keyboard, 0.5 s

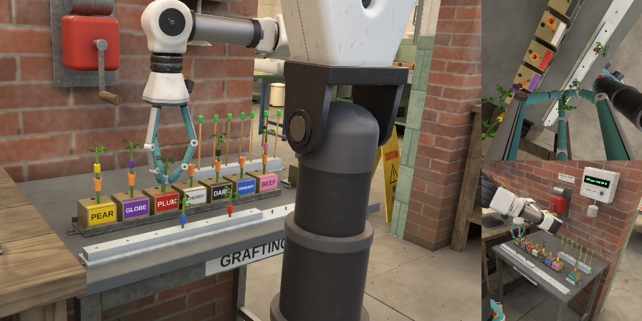R -134 279 864, -1 100 0, 60 0 -80, 6, tips 0 -8 199, 9 6 199, -8 5 199. Camera 401, 1 27 96, 100 -5 0

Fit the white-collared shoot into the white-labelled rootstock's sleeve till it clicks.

> d38 r35 w91 x6
